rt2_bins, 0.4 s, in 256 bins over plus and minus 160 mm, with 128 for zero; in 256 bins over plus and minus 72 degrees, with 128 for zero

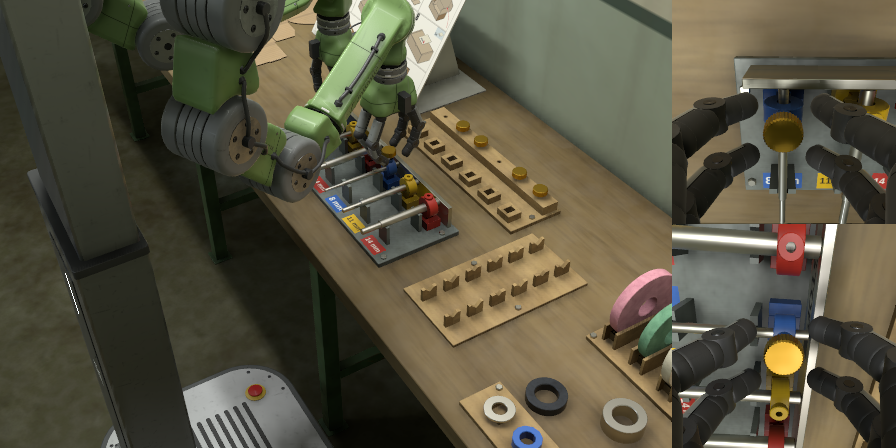R 404 -39 87, 0 0 -100, 100 9 0, 31, tips 18 -24 147, 18 23 147, -18 23 146, -18 -24 146. L 404 154 87, -1 0 -100, -1 -100 0, 31, tips 19 23 146, 18 -24 147, -18 -24 146, -18 23 146. Base. Camera -245 -1126 1001, 34 68 -65, 88 -48 -4

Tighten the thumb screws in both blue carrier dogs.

0 132 115 128 128 128 149 191 128 128 128 128 128 128 128 128 128 128 128 128 115 125 128 129 128 149 192 128 128 128 128 128 128 128 128 128 128 128 128 128 128 128
